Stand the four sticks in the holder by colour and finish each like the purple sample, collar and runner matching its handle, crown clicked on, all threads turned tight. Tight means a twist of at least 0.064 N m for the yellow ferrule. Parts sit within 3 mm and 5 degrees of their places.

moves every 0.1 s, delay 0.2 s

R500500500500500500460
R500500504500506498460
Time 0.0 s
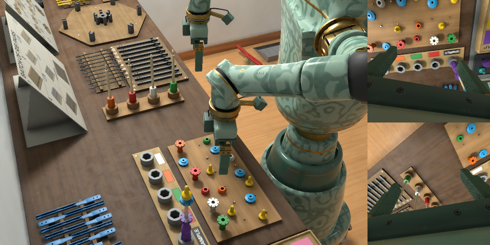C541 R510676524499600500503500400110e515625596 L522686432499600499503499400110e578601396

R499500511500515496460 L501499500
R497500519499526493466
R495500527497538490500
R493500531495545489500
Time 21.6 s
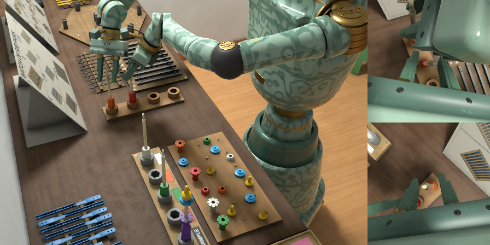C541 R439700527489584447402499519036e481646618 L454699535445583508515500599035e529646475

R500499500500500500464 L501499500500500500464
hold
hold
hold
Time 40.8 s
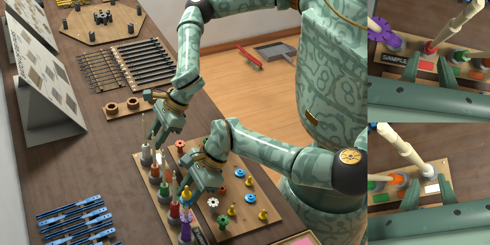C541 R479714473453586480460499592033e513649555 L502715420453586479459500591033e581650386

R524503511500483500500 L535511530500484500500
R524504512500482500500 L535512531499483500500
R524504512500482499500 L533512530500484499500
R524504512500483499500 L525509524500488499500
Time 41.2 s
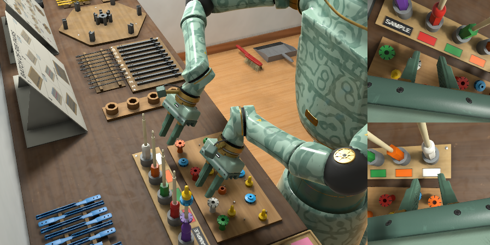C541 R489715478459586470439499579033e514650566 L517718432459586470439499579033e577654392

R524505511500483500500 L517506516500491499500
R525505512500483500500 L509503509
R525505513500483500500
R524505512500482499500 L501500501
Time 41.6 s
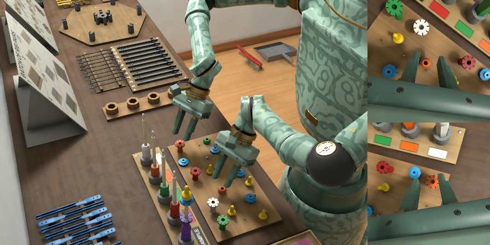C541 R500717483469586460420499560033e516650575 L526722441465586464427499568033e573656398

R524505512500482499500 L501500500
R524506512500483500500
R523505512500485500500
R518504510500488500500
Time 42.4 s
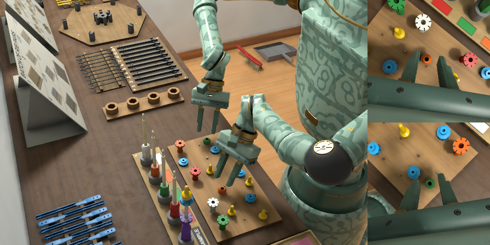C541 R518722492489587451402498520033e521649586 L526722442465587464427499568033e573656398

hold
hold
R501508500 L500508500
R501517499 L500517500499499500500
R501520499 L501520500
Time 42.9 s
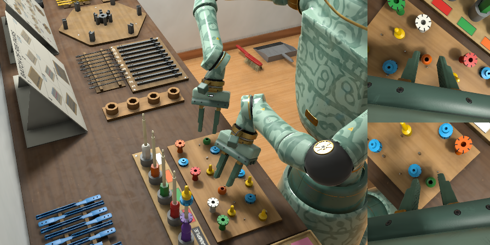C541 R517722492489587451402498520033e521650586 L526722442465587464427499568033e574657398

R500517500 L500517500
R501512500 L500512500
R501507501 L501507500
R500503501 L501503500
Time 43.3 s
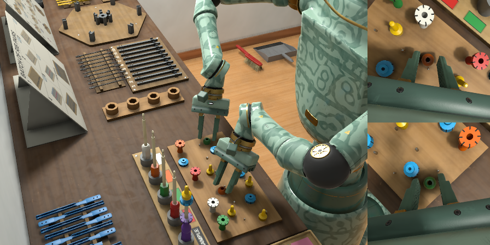C541 R518731492489587451402499520033e521654585 L526731442466586463426500567033e574661400

hold
hold
R501499500500499500481 L500500500500500500482
hold
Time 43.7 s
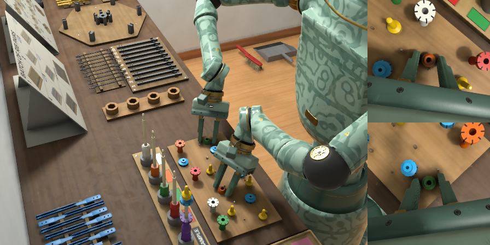C541 R518732492489587451402498520033e522655585 L526732442466586463426500567033e574662400

hold
R500500500
R500499500 L501498500
R500493500 L501493500500500500490
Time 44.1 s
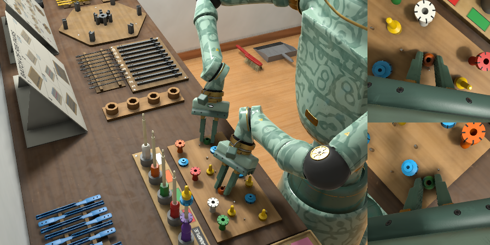C541 R518732492489587451402499519023e521655585 L526732442466586463426500567022e574662400

R499486500500501500500 L499486500500501500500
R496483499500506500500 L493478502500503500500
R491484499500511500500 L487473504500505500500
R486482499500514500500e497493499 L479468506500507500500
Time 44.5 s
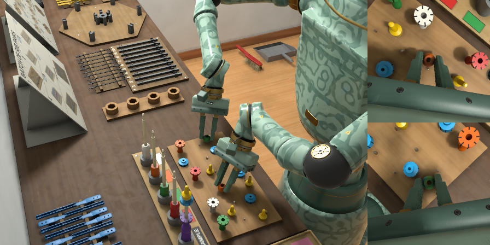C541 R517727492487587452403499523023e521653585 L525726442465586464428500569022e573659399

R484480499500517500500 L473464508500508500500
R483478499500518500500 L470462509500509500500
R483477500500518500500 L469462510500509501500
R485478502500517500500 L469464509501509501500
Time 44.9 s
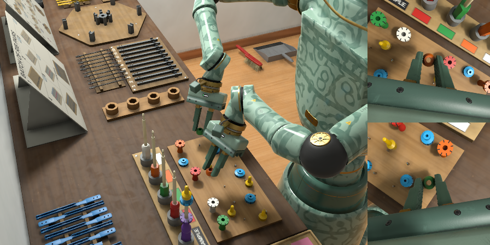C541 R510718491476586456412499547023e520650585 L514711445461586468437500577022e569650401

R486477502500517500500 L469465509501509501500
R488475503501517500500 L469465510500509501500
R490476505501518500500 L468465510500509501500
R493475507500518501500 L468465510500509501500
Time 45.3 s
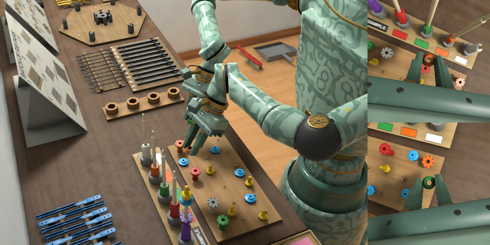C541 R504708493465586464427500568023e519647583 L500695449457586474448500585022e566643405

R499476510500517501500e497486496 L470468509500508501500
R505478512500518500500e497485496 L477475507500507501500
R510483513501517500500 L485484504500505501500
R511489511501513500500 L492492502
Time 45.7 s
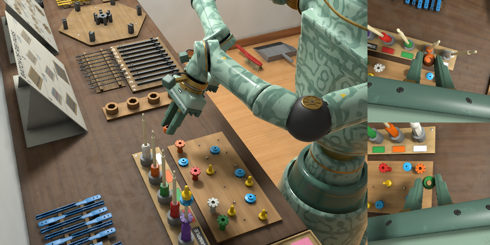C541 R503698497456586474449500586023e518641582 L487682453454587480459500591022e562637412

R510495508500508500500
R506498504500504500500
R502500501
hold
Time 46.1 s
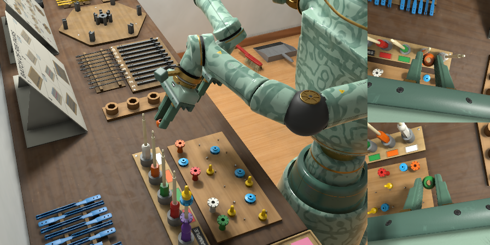C541 R506694500453586480462500592023e517639581 L485680454453586481460499592022e562636413

hold
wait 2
L495501498
L490502496
L489502496
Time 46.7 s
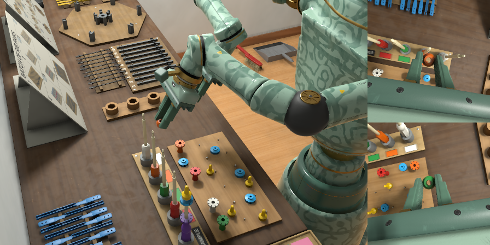C541 R506695500453586480462500592023e517639581 L485680453453586481460499592022e562637414

L490503496500500500500
L493507497
L498511500
L501512501
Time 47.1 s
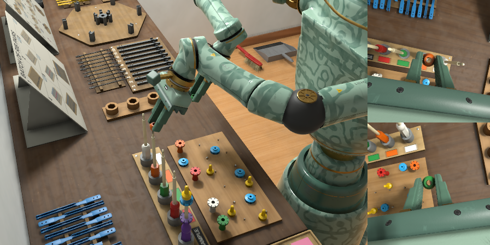C541 R506695500453586480462500592023e517639581 L480682451454587480460500592022e561638416

L501511500
L501508500
L501505500
L500504500
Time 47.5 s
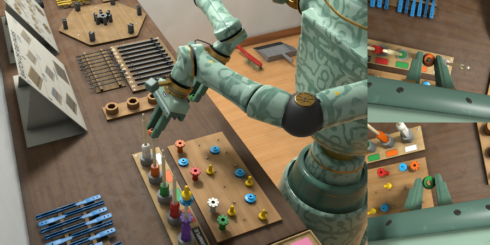C541 R506695500453586480462500592023e517639581 L480687451454587480460500592022e561641417

L500505500
hold
hold
hold
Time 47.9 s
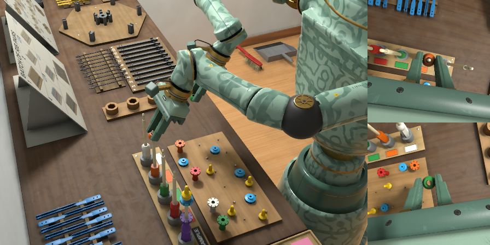C541 R506695500453586480462500592023e517639581 L479689451454587480460500592022e561642417

L501508500
L501517500
L500527500
L500533500
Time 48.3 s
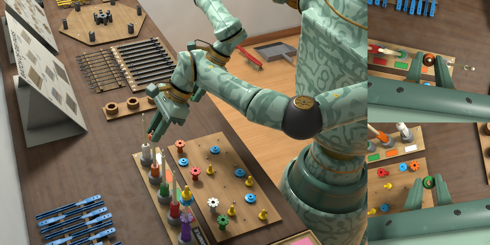C541 R506695500453586480462500592023e517639581 L480692451454587480460500592022e561644417

L501536500
L501535500
L501529500
L501520500
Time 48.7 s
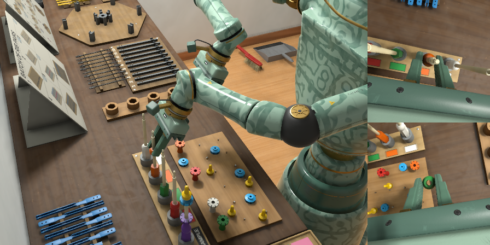C541 R506695500453586480462500592023e517639581 L480707451454587480460500592022e562653419

L501513500
L500507501
hold
L501500500
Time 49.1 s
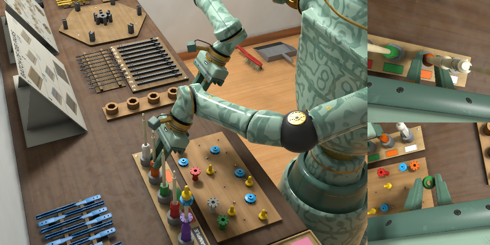C541 R506695500453586480462500592023e517639581 L480716451454587480460500592022e563656421

hold
hold
L500500500500500500517
hold
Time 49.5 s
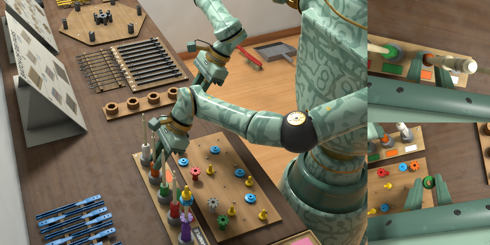C541 R506695500453586480462500592023e517639581 L480716451454586480460500592022e563656421

hold
hold
L502499500
L505498502
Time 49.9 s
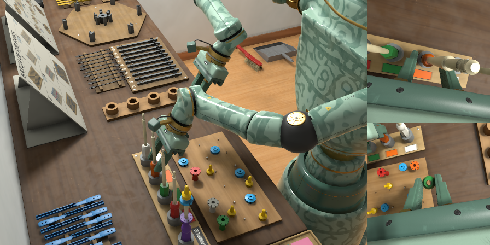C541 R506695500453586480462500592023e517639581 L479716451454586480460500592039e563656421

L510498504
L515496506e501496490
R500498499 L520495506500501500500
R497494493 L526496498500504500500
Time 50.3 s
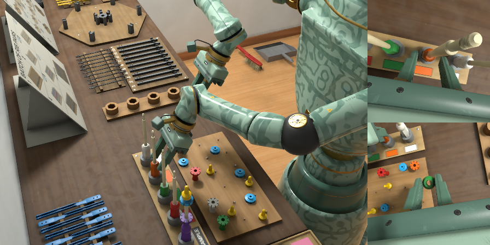C541 R506695500453586480462500592023e517639581 L483715453454586480460500592039e564656418

R493490484 L531499488500508499500
R490486471 L535502476500512499500
R488484460 L536504467500513500500
R488486453 L536505462500514500500
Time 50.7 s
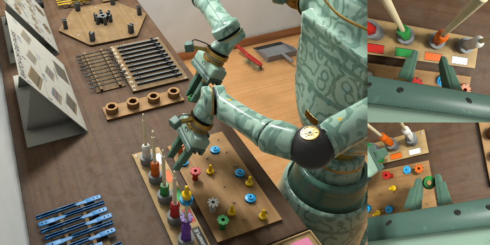C541 R503691493453586480462500592023e514638574 L496714448451586486471500596039e570655403

R489487451500500500500e492487452 L535505461500515499500
R490488451e496483451 L533506459500514499500
R490489451e500489453 L531506459500514500500
R491490451 L530506460500514500500
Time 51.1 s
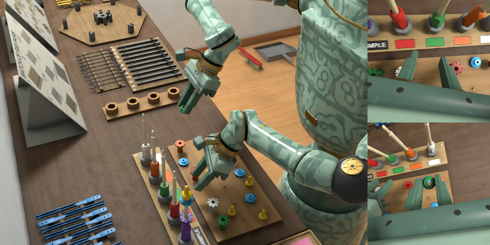C541 R498685472454587481462499592023e511632553 L511717431449586496492500600039e588655382

R491491450 L528507461500513499500
R491491450 L521505468500510500500
R491492453 L514503478500507500500
R493494464 L507502489500504500500
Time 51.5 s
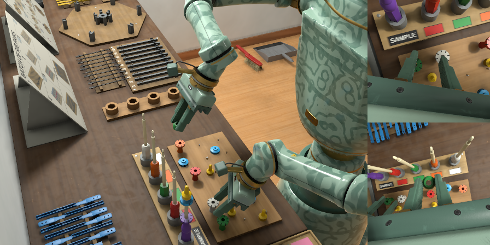C541 R494681450454587482462499592023e513631532 L523720415449586505511500599039e606652370

R496496476 L502500497
R498497488
hold
hold
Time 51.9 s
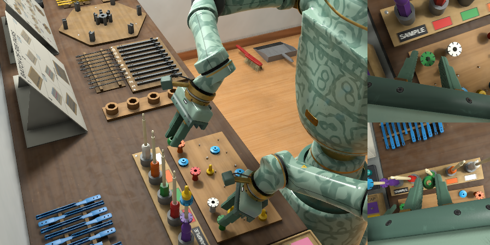C541 R492680438454587481462500592023e517630520 L525720412450586507515500599039e609652368

R500500501
hold
hold
R495501498
R490502496
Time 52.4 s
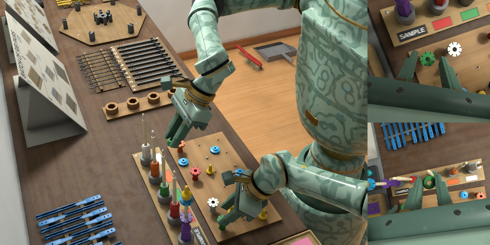C541 R492680438454587481462500592023e517631521 L525720412450586507515500599039e609652368

R488503495
R489504496
R494507498
R499510499
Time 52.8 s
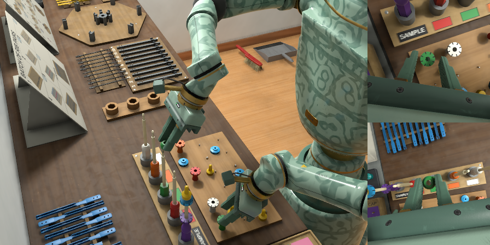C541 R487681436454587481462500592023e518632518 L525720412450586507515500599039e609652368

R500512500
R500511501
R501508501e500499499
R501505500e500495499
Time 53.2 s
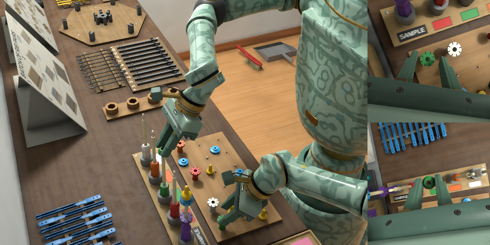C541 R486686436454587481462500592023e518635518 L525720412450586507515500599039e609652368

R501504500
R500505500
R500503501
hold
